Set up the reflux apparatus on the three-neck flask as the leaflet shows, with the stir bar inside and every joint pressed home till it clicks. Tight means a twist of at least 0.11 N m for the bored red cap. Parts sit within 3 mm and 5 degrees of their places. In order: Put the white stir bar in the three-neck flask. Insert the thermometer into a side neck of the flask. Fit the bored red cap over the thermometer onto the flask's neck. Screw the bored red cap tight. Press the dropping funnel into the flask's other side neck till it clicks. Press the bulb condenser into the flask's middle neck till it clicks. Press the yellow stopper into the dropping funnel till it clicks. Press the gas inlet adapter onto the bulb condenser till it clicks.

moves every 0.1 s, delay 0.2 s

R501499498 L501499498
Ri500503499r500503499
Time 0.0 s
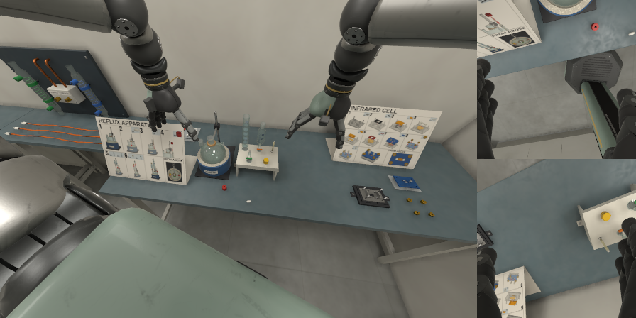C551 R562586341501600500410501543126t500425645i523574647m500574647r477574647e589502270 L451588348500600499590500457126t500576645i523426647m500426647r477426647e401493295

Ri500511495r500511495
Ri500517491r500517491
Ri500520489r500520489
hold
Ri500513491r500513491
Ri500507494r500507494
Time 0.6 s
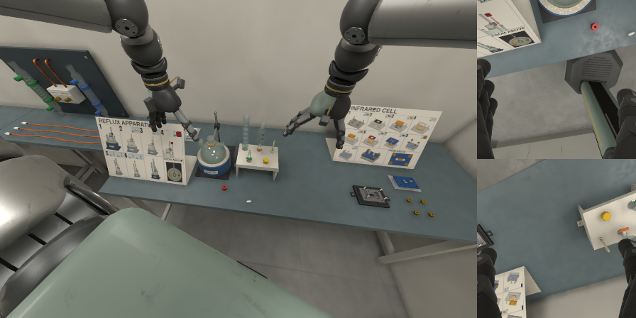C551 R562586341501600500410501543126t500425645i523588640m500574647r477588640e589502270 L451588348500600499590500457126t500576645i523426647m500426647r477426647e401493295

hold
Ri500504496r500504496
R500497498 L500497499
R500492498e499494502 L500491499e502492502
R500485498i500503498r500503498e499486502 L500484498e501484502
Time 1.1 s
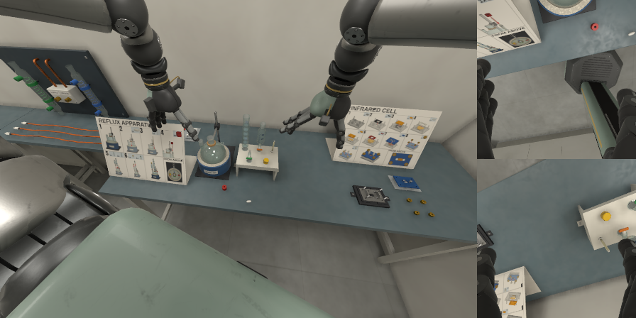C551 R562586341501600500410501543126t500424645i523599633m500574647r477599633e589502270 L451587348500600499590500457126t500576645i523426647m500426647r477426647e401493295

R501479498e499480502 L501478498e502479502
R501474498i500504496r500504496e497479501 L501474497e502478501
R501472498e496478501 L500473498e503477500
R500477498i500502498r500502498e497480501 L500477498e503478501
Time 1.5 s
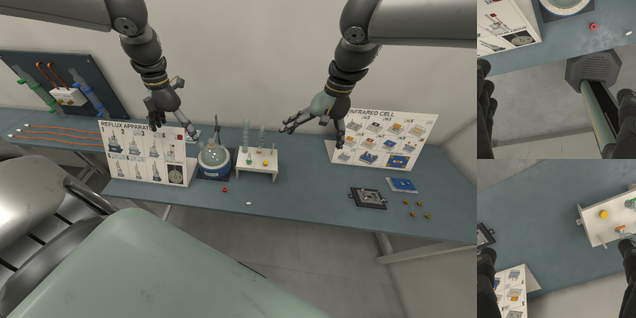C551 R562586341501600500410501543126t500424645i523600631m500574647r477600631e589502270 L451587348500600499590500457126t500576645i523426647m500426647r477426647e401493295

R500480499e498481502 L500479498e502480502
R501481499e499482502 L501480499e502480503
R501480498e499482502 L501480499e502480503
R501480498e499482502 L501480498e502481502
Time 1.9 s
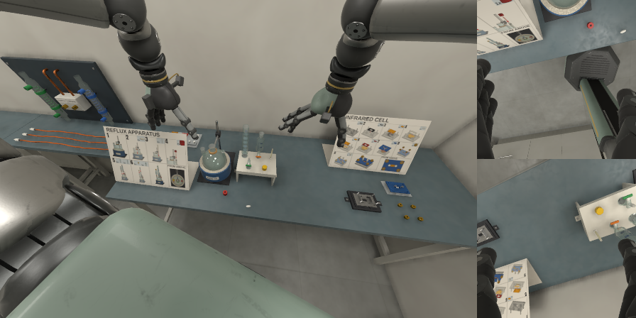C550 R562584341501600500410501543126t500424645i523603629m500574647r477603629e588501270 L451586348500600499590500457126t500576645i523426647m500426647r477426647e401492294

R500480498e498482502 L500480497e501481502
R500480498e499481502 L500480498e501480503
R500482498e500482502 L500482498e502480504
R501486498e500484503 L501485498e501482505
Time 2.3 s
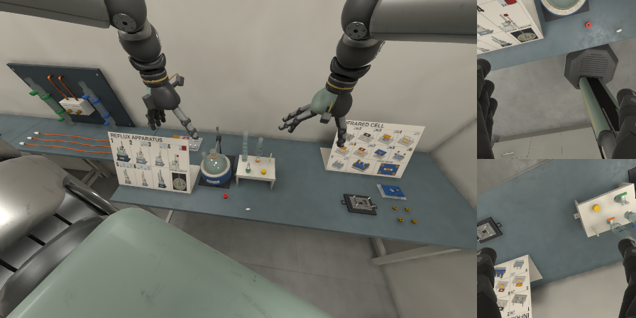C551 R562584341501600500410501543126t500424645i523603629m500574647r477603629e588501270 L451586348500600499590500457126t500576645i523426647m500426647r477426647e401492294

R501492498e500491502 L501491498e501489504
hold
hold
hold
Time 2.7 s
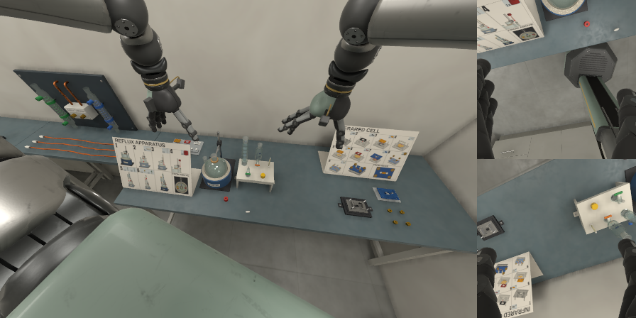C550 R562587341501600500410501543126t500424645i523603629m500574647r477603629e589502270 L451588348500600499590500457126t500576645i523426647m500426647r477426647e401493295

hold
hold
B502503504
B508513514
